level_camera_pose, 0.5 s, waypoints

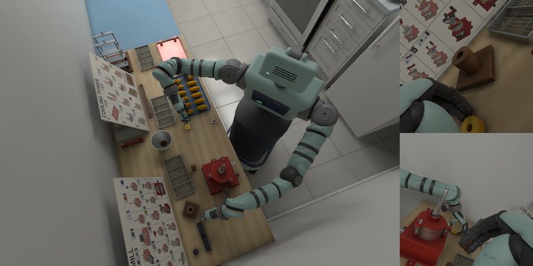R -78 787 416, 38 91 -19, 11 -24 -96, 47, tips 13 10 105, 18 69 105, 3 69 106. L 20 1034 13, 0 100 0, 94 0 34, 39, tips 13 -13 105, 17 -65 105, 3 -65 105. Base. Camera 1047, -3 92 39, 100 3 0
R481697354538591481511476404047t500500500i500500500m500500500 L505758253500600500594500534039t500500500i500500500m500500500 B500500500

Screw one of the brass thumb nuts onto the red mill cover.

L505758253500600500594500534021t500491500i500508500m500510500
